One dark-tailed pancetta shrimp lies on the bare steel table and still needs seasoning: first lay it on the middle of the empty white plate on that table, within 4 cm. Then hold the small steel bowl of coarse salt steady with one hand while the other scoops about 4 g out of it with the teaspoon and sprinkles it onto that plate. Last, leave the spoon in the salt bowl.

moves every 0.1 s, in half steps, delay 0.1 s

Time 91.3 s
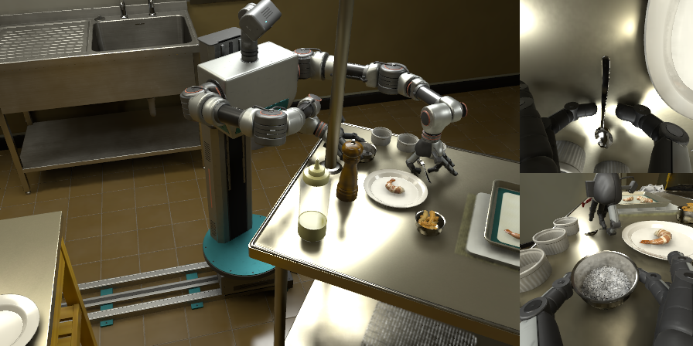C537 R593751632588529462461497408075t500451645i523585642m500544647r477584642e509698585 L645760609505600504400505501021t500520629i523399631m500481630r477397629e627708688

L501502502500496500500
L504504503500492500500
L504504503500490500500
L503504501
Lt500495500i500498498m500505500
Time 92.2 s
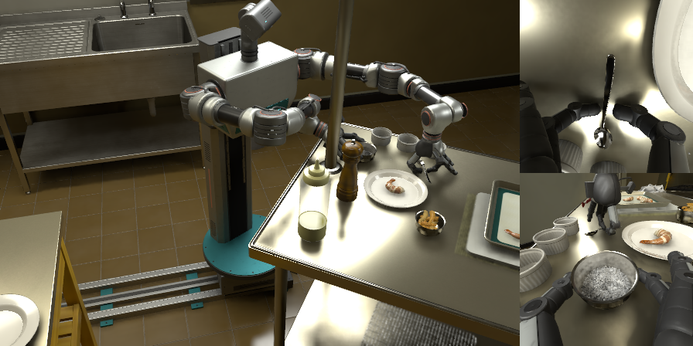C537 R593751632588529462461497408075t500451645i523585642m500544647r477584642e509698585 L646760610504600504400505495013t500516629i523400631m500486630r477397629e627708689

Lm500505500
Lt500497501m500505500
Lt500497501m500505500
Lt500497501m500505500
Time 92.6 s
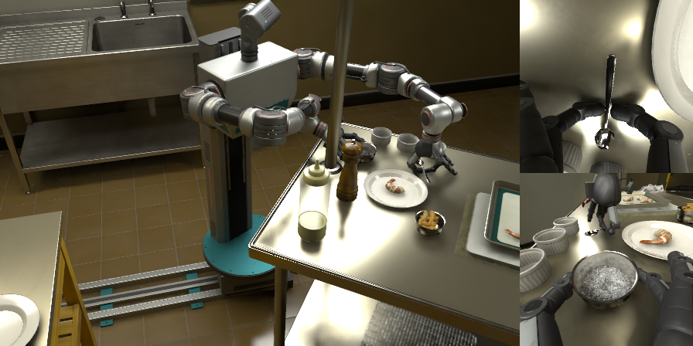C537 R593751632588529462461497408075t500451645i523585642m500544647r477584642e509698585 L646760610504600504400505495004t500513628i523400632m500491631r477397629e627708689

Lt500501500i500498498m500502499r500501501
L503506501t500499498i500500499m500505496r500504504
Lt500498497i500504503m500506495r500506505
L502504499t500497498i500506505r500506505
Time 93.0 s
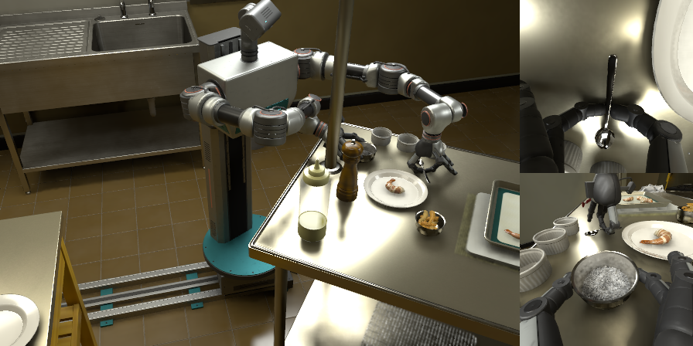C537 R593751632588529462461497408075t500451645i523585642m500544647r477584642e509698585 L646760610504600504400505495003t500513628i523402633m500493630r477399630e627708689

Lt500496499i500506504m500506497r500506505
Li500506504r500506505
Li500506505r500507505
Li500507505
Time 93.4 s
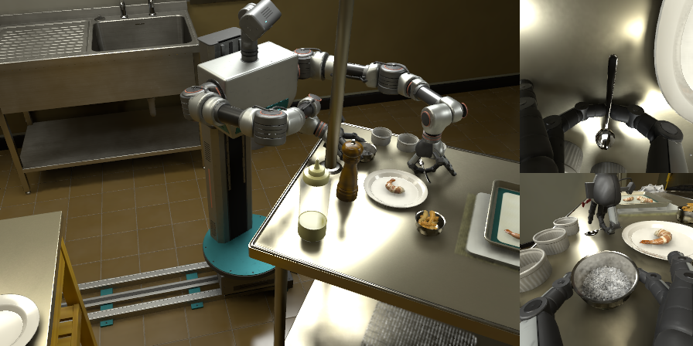C537 R593751632588529462461497408075t500451645i523585642m500544647r477584642e509698585 L646760610505600504400505495002t500512628i523405635m500493630r477405636e627708689

hold
Lr500506504
hold
L500500500500500500500i500507504r500507504
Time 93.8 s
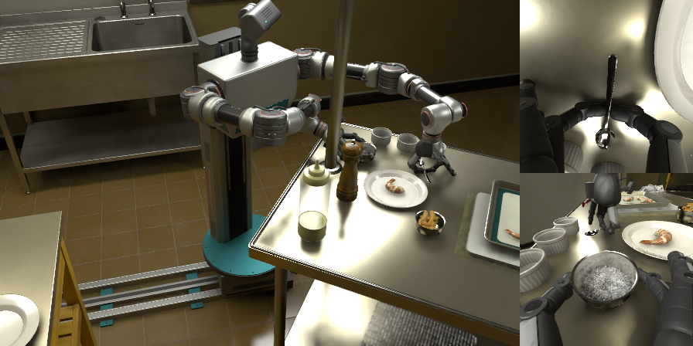C537 R593751632588529462461497408075t500451645i523585642m500544647r477584642e509698585 L646760610506600504400506495002t500512628i523406636m500493630r477408638e627708689

L500500500501500502500
L498496501i500507504r500506504
R502500499 L498492501i500507504r500507504
L498484501
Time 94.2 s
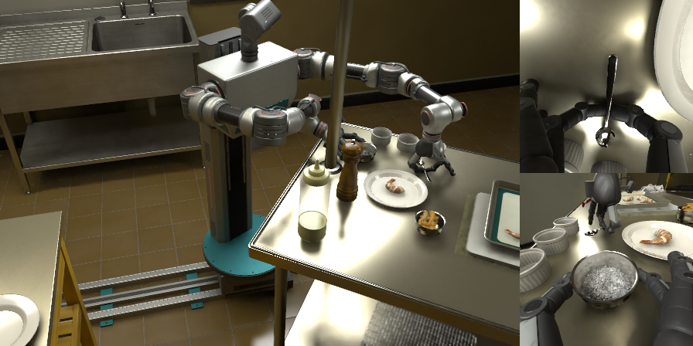C537 R593751632588529462461497408075t500451645i523585642m500544647r477584642e509698585 L646759610506600504400506495002t500512628i523411639m500493630r477413641e627707689

L500476500i500507504r500503501
L499468498i500507503r500502501
L497460499i500506503r500503501
L489456501495502503500
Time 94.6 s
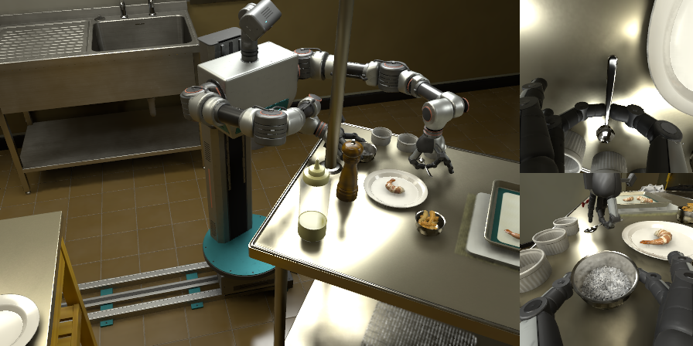C537 R593751632588529462461497408075t500451645i523585642m500544647r477584642e509698585 L646754610505600504400505495002t500512628i523419644m500493630r477418643e626704688

L476458505487502501500
L458464509480502500500i500502501r500503501
L437468512474502501500
L422474512469504504500
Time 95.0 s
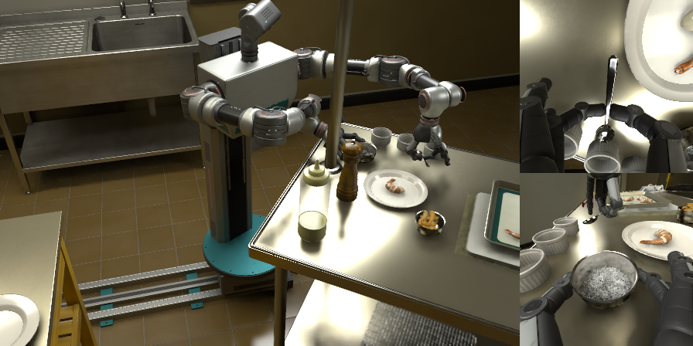C537 R593751632588529462461497408075t500451645i523585642m500544647r477584642e509698585 L639745610505600493400504496002t500512628i523422645m500493630r477422645e631702698

L416476513465504505500
L416478513463504506500
L417480512462504504500
L417480512464504504500
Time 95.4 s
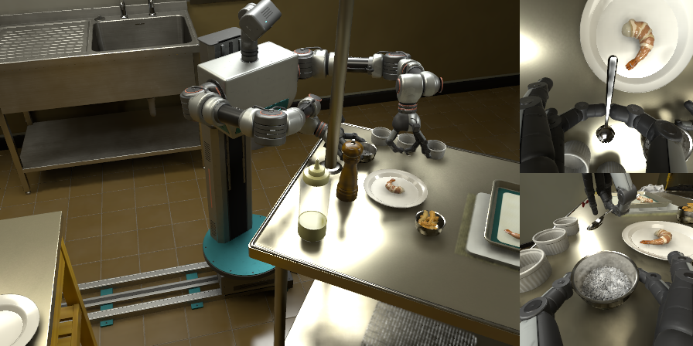C537 R593751632588529462461497408075t500451645i523585642m500544647r477584642e509698585 L621740613502594467400502498002t500512628i523423645m500493630r477423645e636706712

L415478511465504505500
L419480511466504507500
L425482511468504506500
L442486507474504506500
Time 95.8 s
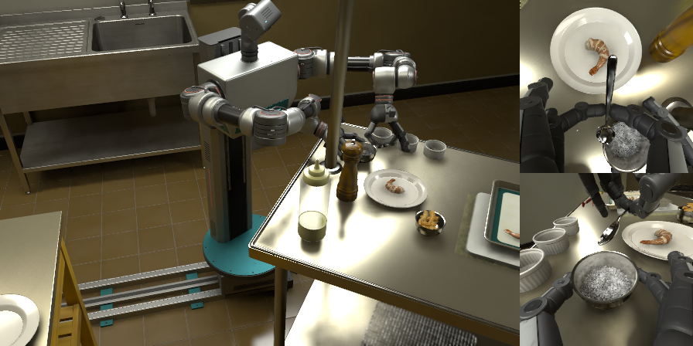C537 R593751632588529462461497408075t500451645i523585642m500544647r477584642e509698585 L603735615499583444400499500002t500512628i523423645m500493630r477423645e638709721

L460492505484502503500
R500500500 L478496501490502502500
hold
L500500500
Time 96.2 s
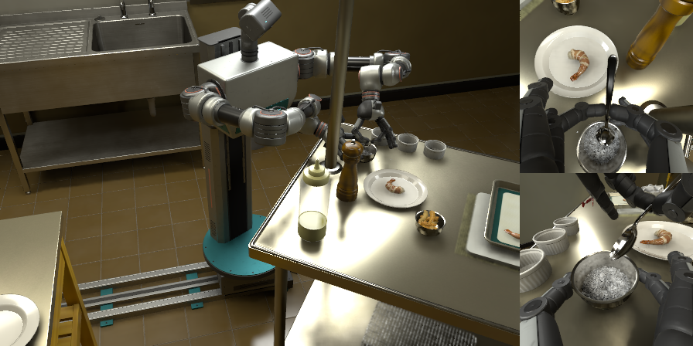C537 R593751632588529462461497408075t500451645i523585642m500544647r477584642e509698585 L595733615496575434400497502002t500512628i523423645m500493630r477423645e638710723

hold
hold
hold
hold
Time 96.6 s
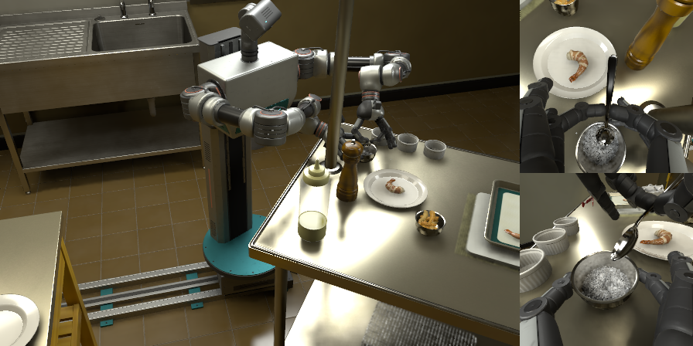C537 R593751632588529462461497408075t500451645i523585642m500544647r477584642e509698585 L595733615496575434400497502002t500512628i523423645m500493630r477423645e638710723

hold
hold
L501504502497496499500
L502508504495494498500
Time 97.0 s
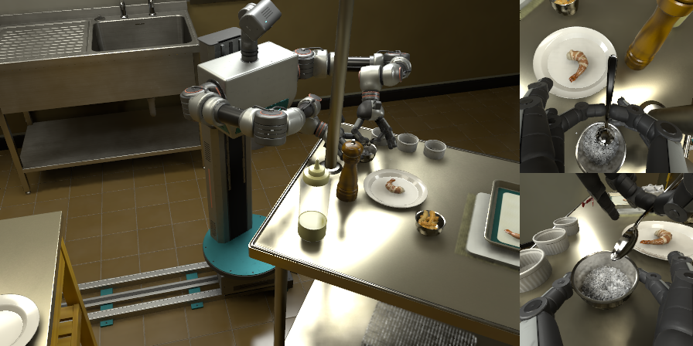C537 R593751632588529462461497408075t500451645i523585642m500544647r477584642e509698585 L595733615497575434400497501002t500512628i523423645m500493630r477423645e638710723

L503516507484496499500
L502526510475498498500
L502530514470500501500
L500530515470502501500
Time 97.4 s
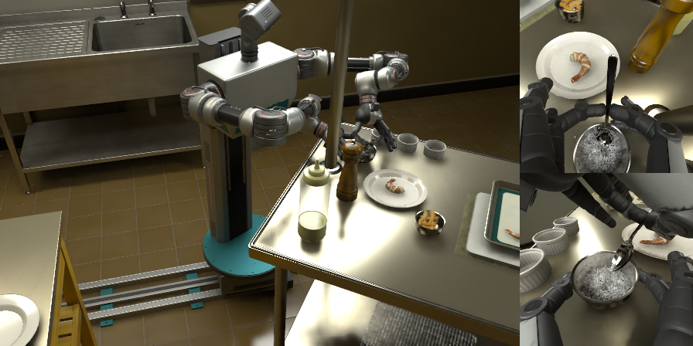C537 R593751632588529462461497408075t500451645i523585642m500544647r477584642e509698585 L596738617499563422400498500002t500512628i523423645m500493630r477423645e639716732

L500528518473502499500
L498526519482500500500
L497520517496500500500
L499514516509500500500e502490510
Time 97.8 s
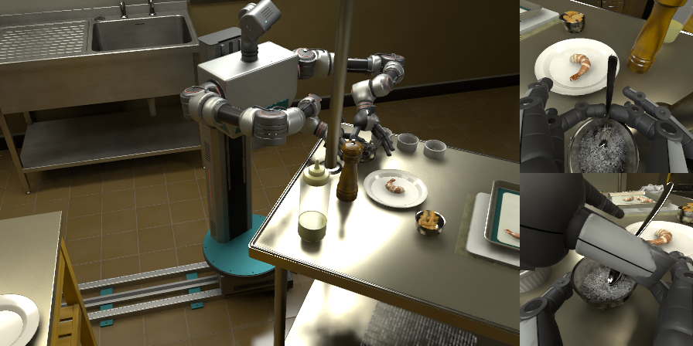C537 R593751632588529462461497408075t500451645i523585642m500544647r477584642e509698585 L596743621499553415400498501002t500512628i523423645m500493630r477423645e639721741

L500510515519500502500
L500508513525500502500
L500506509527500501500
L499506503527500501500
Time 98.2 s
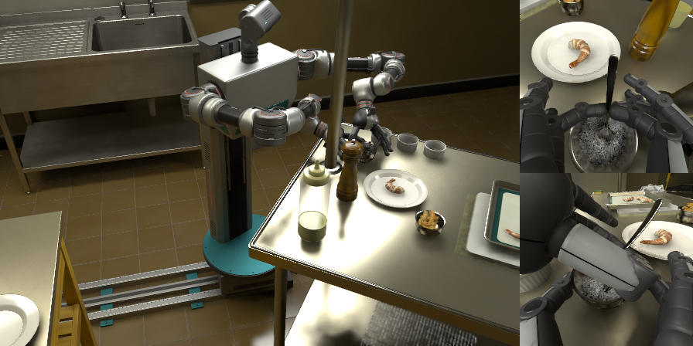C537 R593751632588529462461497408075t500451645i523585642m500544647r477584642e509698585 L596745624498566425400497500002t500512628i523423645m500493630r477423645e639717739

L499506498524500500500
L500504496522500501500
L501504497522500501500
L499502498522500501500
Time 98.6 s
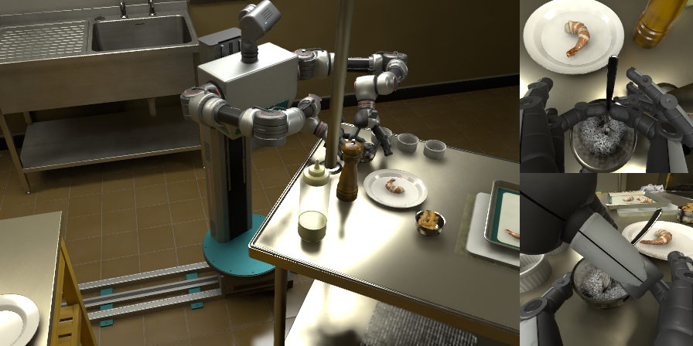C537 R593751632588529462461497408075t500451645i523585642m500544647r477584642e509698585 L596747624498578437400497500002t500512628i523423645m500493630r477423645e639715731

L500500496522500501500
L500502496524500500500
L501500497524500500500
L499500498522500501500
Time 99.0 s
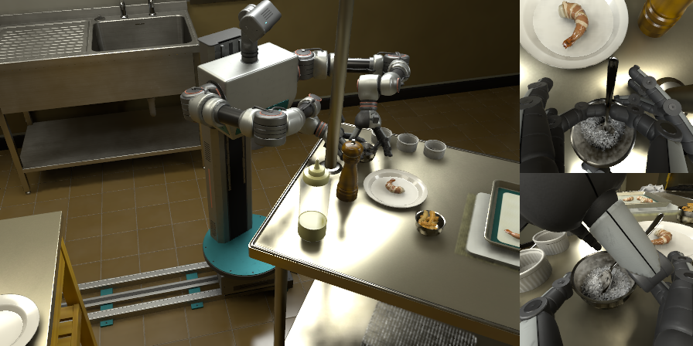C537 R593751632588529462461497408075t500451645i523585642m500544647r477584642e509698585 L596747623497586450400496499002t500512628i523423645m500493630r477423645e639712724

L499500498522500501500
L500500496522500501500
L500500496522500501500
L500498496524500500500
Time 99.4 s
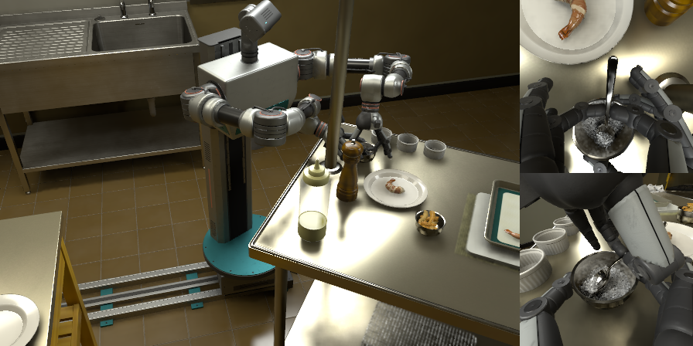C537 R593751632588529462461497408075t500451645i523585642m500544647r477584642e509698585 L596747623496594467400496499002t500512628i523423645m500493630r477423645e637709714

L500496496523500498500
L500496496522500499500
L500496496522500499500
L499494494523500498500
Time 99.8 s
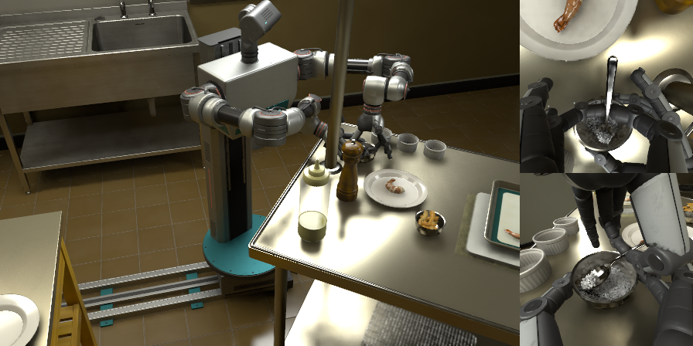C537 R593751632588529462461497408075t500451645i523585642m500544647r477584642e509698585 L596747623497598481400496498002t500512628i523423645m500493630r477423645e635707707

L499492494523500498500
L501490493521498497500
L500484491516498497500
L499480489514500496500
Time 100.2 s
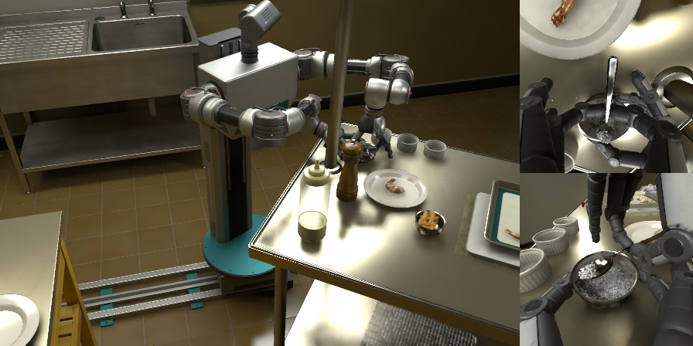C537 R593751632588529462461497408075t500451645i523585642m500544647r477584642e509698585 L596745621498600498400498497002t500512628i523423645m500493630r477423645e631703698

L500482491512500497500
L499486494
L501492497
L500496500501500497500
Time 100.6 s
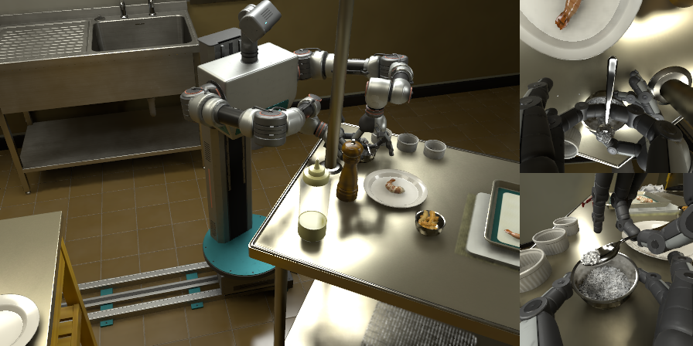C537 R593751632588529462461497408075t500451645i523585642m500544647r477584642e509698585 L596741620500600504400500497002t500512628i523423645m500493630r477423645e628700692

hold
L500500500500500500500
hold
hold
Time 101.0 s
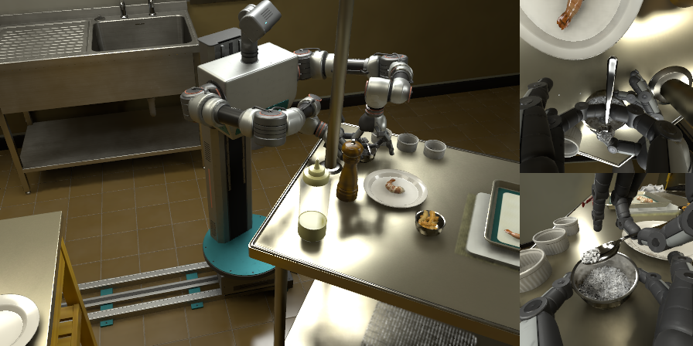C537 R593751632588529462461497408075t500451645i523585642m500544647r477584642e509698585 L596741620501600505400501497002t500512628i523423645m500493630r477423645e628700692

hold
hold
hold
L499498498
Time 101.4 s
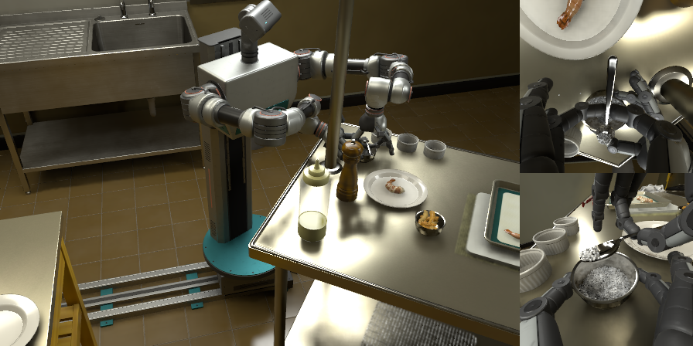C537 R593751632588529462461497408075t500451645i523585642m500544647r477584642e509698585 L596741620501600505400501497002t500512628i523423645m500493630r477423645e628700692

L500498496e498488501
L502496486498504501500e495478498
L505494473494510501500e492482493
L509494458491516500500
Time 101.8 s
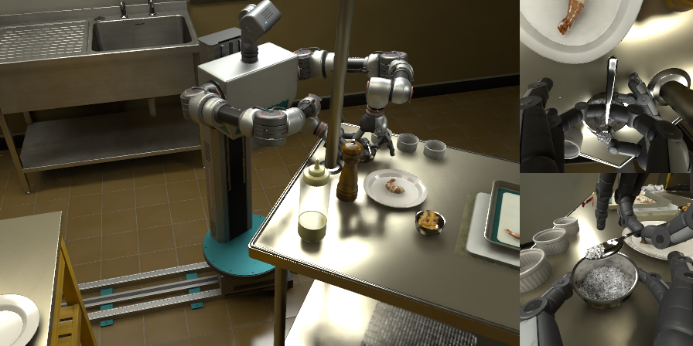C537 R593751632588529462461497408075t500451645i523585642m500544647r477584642e509698585 L596740617500600503400500500002t500512628i523423645m500493630r477423645e626696691

L514496445489520501500
L516498431486524502500
L516500422484528503500
L517502417484530503500
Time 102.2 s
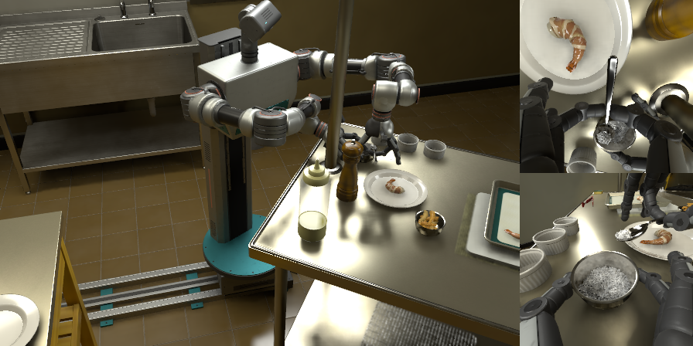C537 R593751632588529462461497408075t500451645i523585642m500544647r477584642e509698585 L600740602498600493402499518002t500512628i523423645m500493630r477423645e623698684

L518502416484530503500
L518500416482530504500
L519500418482528504500
L518500425483526506500
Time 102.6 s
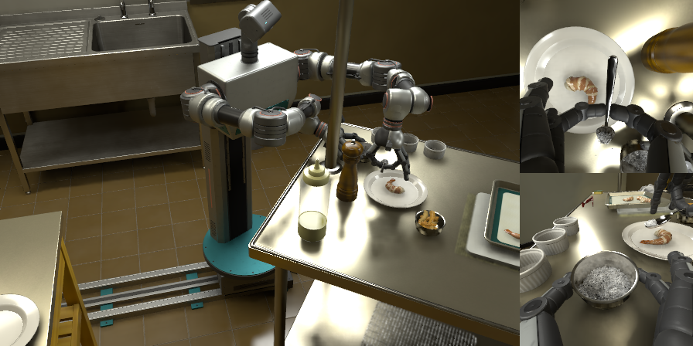C537 R593751632588529462461497408075t500451645i523585642m500544647r477584642e509698585 L604740584492598483408499539002t500512628i523423645m500493630r477423645e616700675

L515500433483524506500
L513498448479518507500
L510498464478514510500
L509496481477508513500
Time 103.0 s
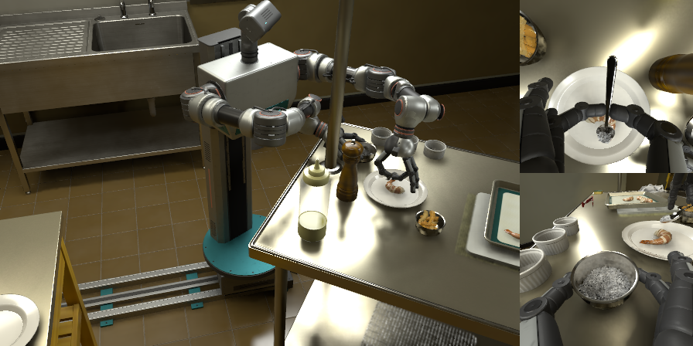C537 R593751632588529462461497408075t500451645i523585642m500544647r477584642e509698585 L606739572482594472415500553002t500512628i523423645m500493630r477423645e612704669

L507494492475504514500
L504492498474502515500
L502494504476500515500
L503494505478498515500
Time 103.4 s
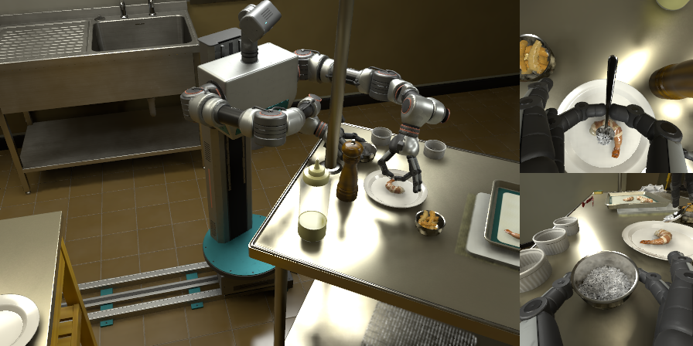C537 R593751632588529462461497408075t500451645i523585642m500544647r477584642e509698585 L607738571472585456416501554002t500512628i523423645m500493630r477423645e619710677

L503494505480500514500
L502496504483500510500
L504498503485500509500
L502498504485500511500
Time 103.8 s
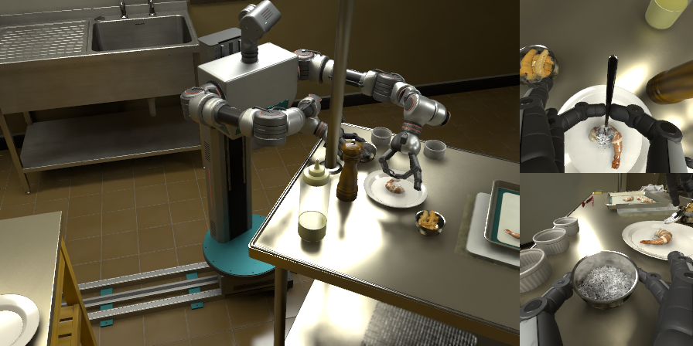C537 R593751632588529462461497408075t500451645i523585642m500544647r477584642e509698585 L607737572466576445416501554002t500512628i523423645m500493630r477423645e624716683

L502496504485500511500
L502496504485500509500
L504496505485500509500
L502498504485500509500
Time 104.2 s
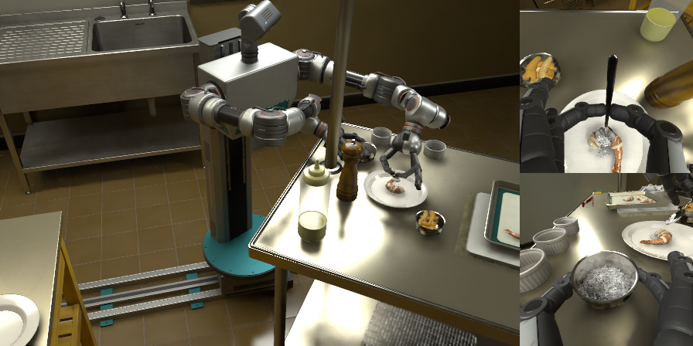C537 R593751632588529462461497408075t500451645i523585642m500544647r477584642e509698585 L608736572461567437416501554002t500512628i523423645m500493630r477423645e626722688

L502498504485500509500
L502496504485500509500
L504496505485500509500
L504496505485500509500
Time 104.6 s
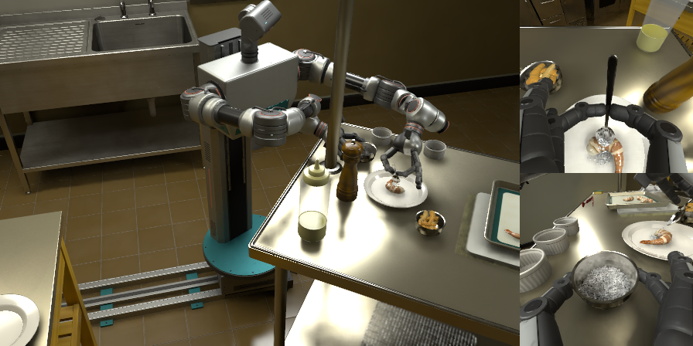C537 R593751632588529462461497408075t500451645i523585642m500544647r477584642e509698585 L608735573457556430415501553002t500512628i523423645m500493630r477423645e628728693

L503496505483500510500
L503498507482500513500
L505496506482500513500
L504496505485500509500
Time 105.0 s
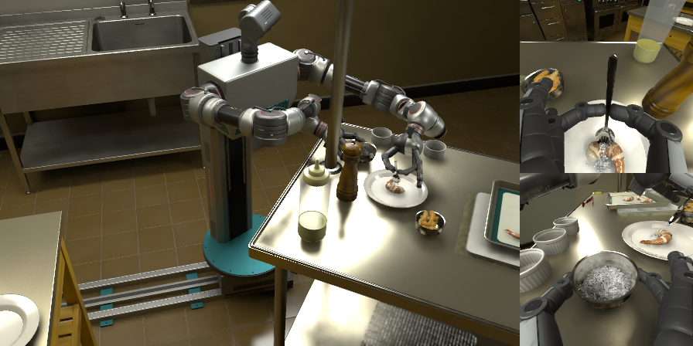C537 R593751632588529462461497408075t500451645i523585642m500544647r477584642e509698585 L609734574453544424415501553002t500512628i523423645m500493630r477423645e628734696

L503496505486500509500
L502498504490500507500
L502500504494500505500
L501500502496500502500
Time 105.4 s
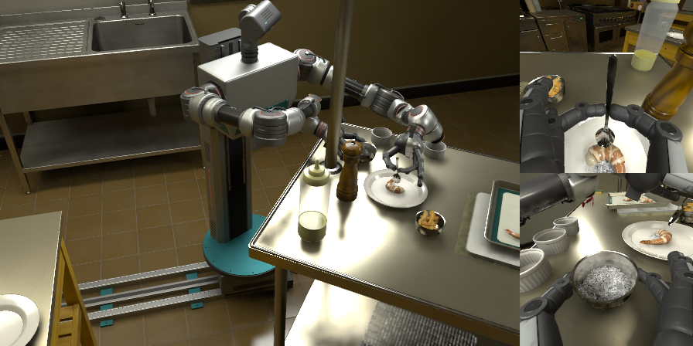C537 R593751632588529462461497408075t500451645i523585642m500544647r477584642e509698585 L609733575450534420415501553002t500512628i523423645m500493630r477423645e628741699

L500500500
hold
hold
hold
hold
